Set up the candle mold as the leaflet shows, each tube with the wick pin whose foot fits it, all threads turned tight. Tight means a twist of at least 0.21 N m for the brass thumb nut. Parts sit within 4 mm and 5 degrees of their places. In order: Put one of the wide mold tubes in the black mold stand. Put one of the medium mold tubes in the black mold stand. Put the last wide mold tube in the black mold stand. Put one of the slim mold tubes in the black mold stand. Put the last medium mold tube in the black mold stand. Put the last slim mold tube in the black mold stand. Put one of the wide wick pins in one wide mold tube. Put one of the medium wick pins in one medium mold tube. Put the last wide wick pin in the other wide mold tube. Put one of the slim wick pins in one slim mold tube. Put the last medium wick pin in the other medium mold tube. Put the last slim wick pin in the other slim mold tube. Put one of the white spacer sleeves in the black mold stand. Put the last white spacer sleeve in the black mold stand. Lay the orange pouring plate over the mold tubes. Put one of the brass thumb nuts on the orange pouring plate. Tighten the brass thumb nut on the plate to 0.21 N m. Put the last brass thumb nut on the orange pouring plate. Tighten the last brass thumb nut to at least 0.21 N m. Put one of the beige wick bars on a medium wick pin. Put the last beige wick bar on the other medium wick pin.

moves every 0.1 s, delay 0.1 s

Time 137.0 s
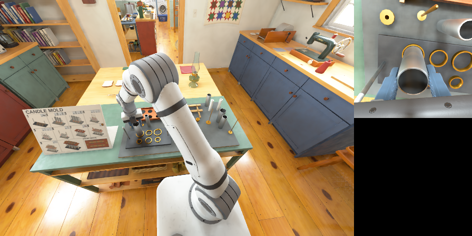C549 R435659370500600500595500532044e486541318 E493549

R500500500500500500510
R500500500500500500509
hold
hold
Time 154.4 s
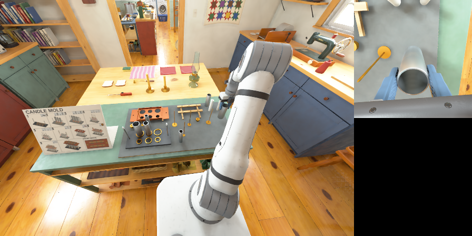C549 R582646401500600500599500515045e555538329 E493549

R492444498
R485446496
R474452494
R465460491
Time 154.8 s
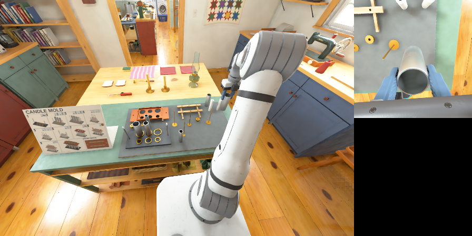C549 R576622400500600500599500515045e548529318 E493549

R456471489
R450480487500501501500
R447491487
R445497486
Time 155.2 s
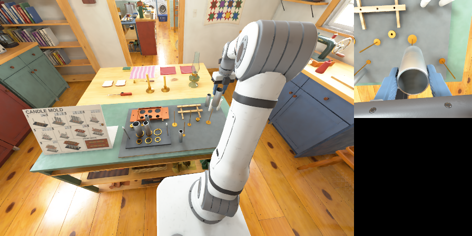C549 R556613395500600500599500514045e540524308 E493549

R445501486
R445501486
R445502487
R445502487500501500500
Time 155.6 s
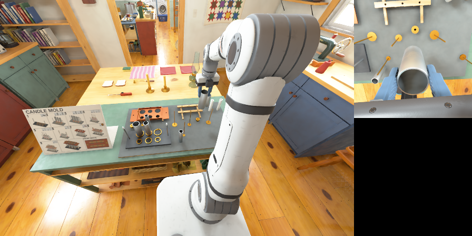C549 R533613389500600500599500514045e533521302 E493549

R445502486
R445502486
R445502486
R445502487
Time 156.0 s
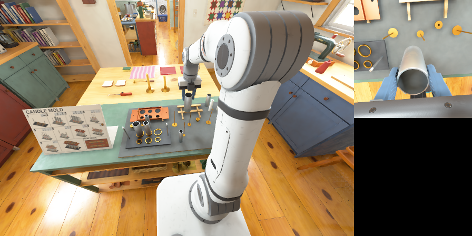C549 R511614384501600500599499513045e527520299 E493549

R445502486
R445504486
R446508487
R447514488
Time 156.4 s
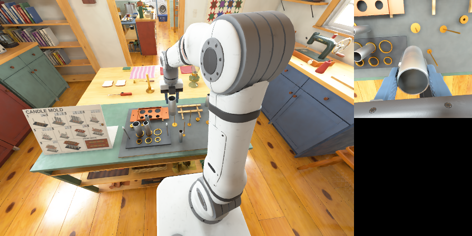C549 R491616379501600501599499513045e522521299 E493549

R451523489499501501500
R457533490
R467543492
R476549494
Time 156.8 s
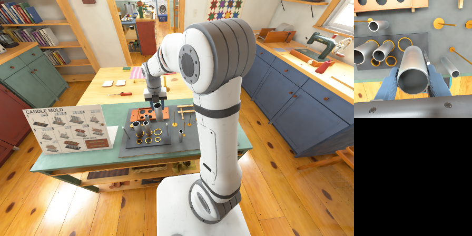C549 R470629374500600500599500512045e512524305 E493549

R486549496
R493545498
R498534500
R500522500
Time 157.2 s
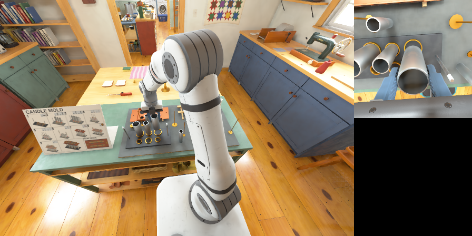C549 R466647373500600499599500512045e505530313 E493549

R500510500
hold
hold
hold
R501506500
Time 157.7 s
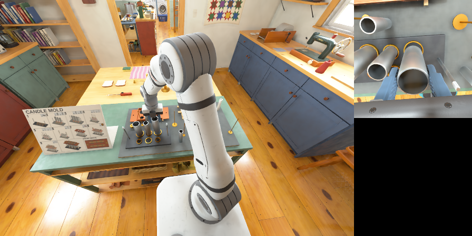C549 R466650373500600500599500512045e504530314 E493549

R501513500
R501516500
R501513500
R501510500
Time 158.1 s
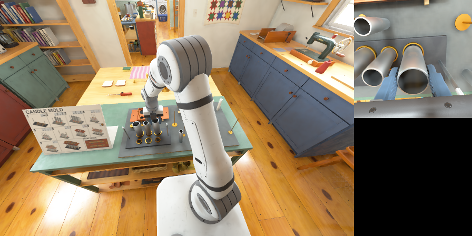C549 R466655373500600500599500512045e503532317 E493549

R500508499
R500507500
R500506500
hold
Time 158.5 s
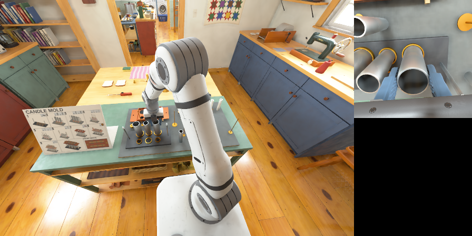C549 R466658373500600500599500512045e502533318 E493549

hold
R500501500500500500510
R500501500500500500507
hold
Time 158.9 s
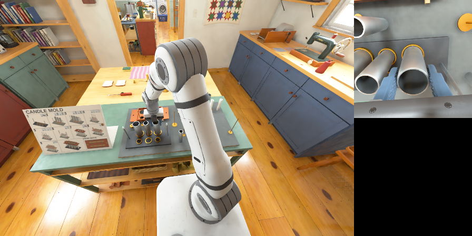C549 R466659373500600500599500512051e502534318 E493549

hold
hold
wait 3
R500492500
R500484500
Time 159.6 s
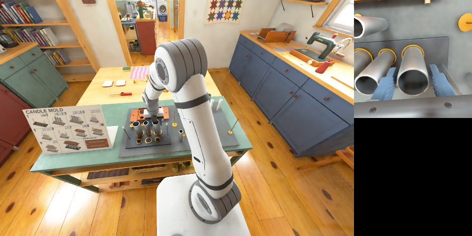C549 R466659373500600500599500512052e502534319 E493549

R499473501
R495467503500498500500
R485469513500493500500
R474476523500488500495
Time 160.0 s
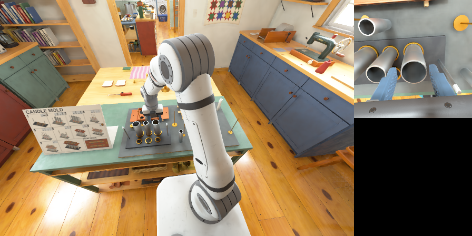C549 R465647374500600500599500514052e504531314 E493549

R467488530500485500500
R466497531500485500500
R472509526500487500500
R479518519500491500500
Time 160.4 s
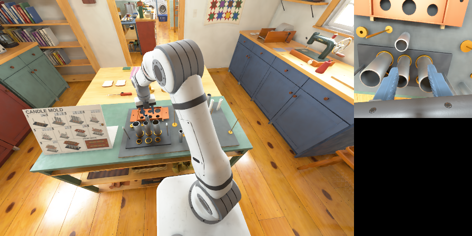C549 R452643386500600500594500534047e497538322 E493549

R489520509500495500500
R496515503
R500508500
R500503500
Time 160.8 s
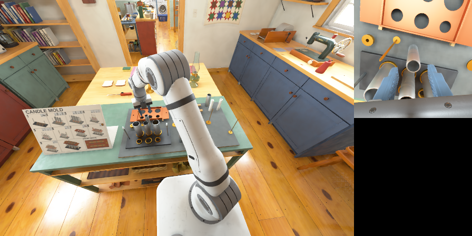C549 R448650390500600499592500540047e493542326 E493549

hold
hold
R500509500
R500518500
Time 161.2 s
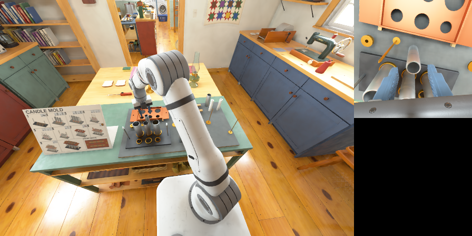C549 R448651390500600500592500540047e493543326 E493549

R501523500
R500520500
R501515500
R500510500
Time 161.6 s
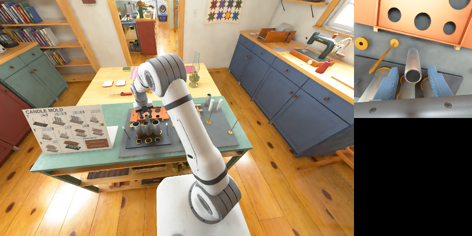C549 R448660390500600500592500540047e491546329 E493549

R500505500
hold
hold
R500500500501500500469
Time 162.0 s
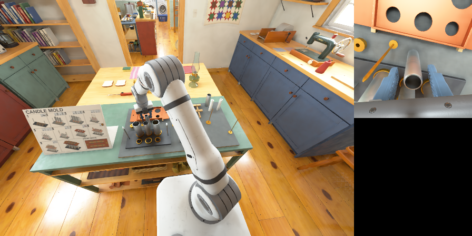C549 R448662390500600500592500540047e491547330 E493549

hold
hold
hold
hold
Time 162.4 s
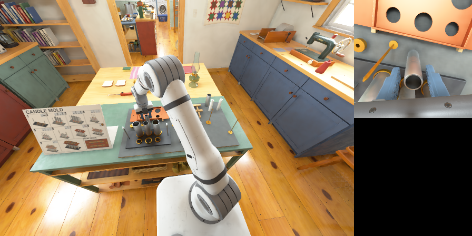C549 R448662390500600501592500540036e491547329 E493549

hold
hold
hold
R500490500
R500479500
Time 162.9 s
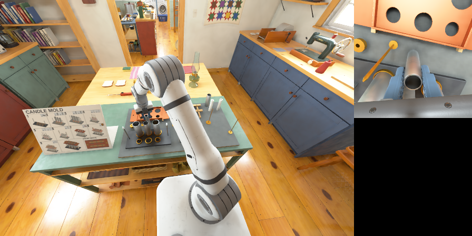C549 R448661390500600500592500540027e491546329 E493549

R500465499
R500455499
R500447500
R500444498499499500500
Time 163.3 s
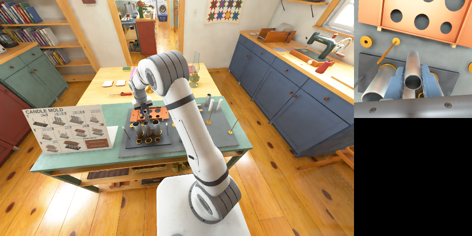C549 R448649390500600501592500540027e494542325 E493549

R498445491499498500500
R494448482500496500500
R490460468500492500500
R487472456500489500500
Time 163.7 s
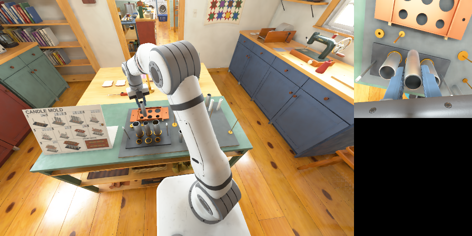C549 R446624385500600501590500544027e499532313 E493549

R484484449500488500500
R483493447500487500500
R485509451499488500500
R488525458499490500500
